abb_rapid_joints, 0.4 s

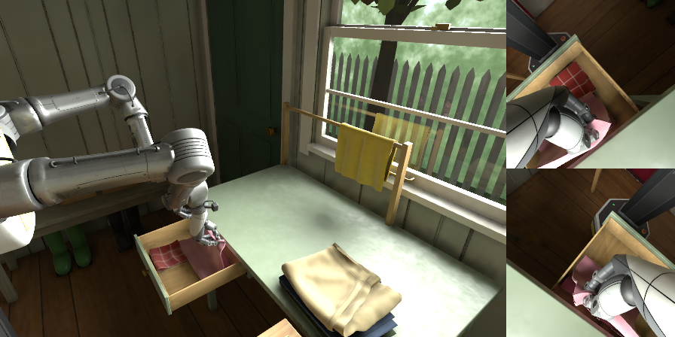R joints 90 33 -119 104 74 -45 -86, 626 -89 857, 67 3 -74, -74 -3 -68, 0, tips 19 53 131, 26 62 136, 5 61 135, -11 55 132. L joints 93 34 -126 105 73 -38 -87, 630 115 858, 68 -5 -73, 73 -5 68, 0, tips 18 -48 132, 27 -59 136, 7 -60 137, -11 -52 131. Torso joints 802. Base. Camera 263 -897 1598, 48 74 -46, 83 -56 -2
T_ROB_R: MoveAbsJ [89.5,32.8,-119.1,103.7,73.6,-44.7,-86.0], vmax, fine, tool0;
T_ROB_R: g_MoveTo 0.0;
T_ROB_R: Set_thumb [19.2,52.6,131.0];
T_ROB_R: Set_index [26.3,62.1,136.2];
T_ROB_R: Set_middle [4.9,61.1,134.9];
T_ROB_R: Set_ring [-11.2,55.4,131.7];
T_ROB_L: MoveAbsJ [92.8,33.9,-125.5,104.9,73.5,-38.4,-86.8], vmax, fine, tool0;
T_ROB_L: g_MoveTo 0.0;
T_ROB_L: Set_thumb [18.4,-48.4,131.9];
T_ROB_L: Set_index [26.6,-58.8,135.8];
T_ROB_L: Set_middle [7.0,-59.7,136.9];
T_ROB_L: Set_ring [-11.5,-51.8,131.3];
Set_torso [802.2];
Set_base [0.0,0.0,0.0];

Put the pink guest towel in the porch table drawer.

T_ROB_R: MoveAbsJ [87.7,29.6,-117.2,93.8,86.5,-45.5,-99.8], vmax, fine, tool0;
T_ROB_R: Set_thumb [22.1,81.4,113.0];
T_ROB_R: Set_index [20.3,36.2,123.9];
T_ROB_R: Set_middle [5.3,49.4,128.9];
T_ROB_R: Set_ring [-11.1,55.6,131.0];
T_ROB_L: MoveAbsJ [91.0,30.5,-123.5,95.0,88.8,-39.4,-101.7], vmax, fine, tool0;
T_ROB_L: g_MoveTo 0.2;
T_ROB_L: Set_thumb [22.3,-80.8,112.8];
T_ROB_L: Set_index [19.7,-34.2,123.6];
T_ROB_L: Set_middle [5.2,-44.5,128.4];
T_ROB_L: Set_ring [-11.4,-51.9,130.9];
Set_base [-0.2,-0.1,0.0];
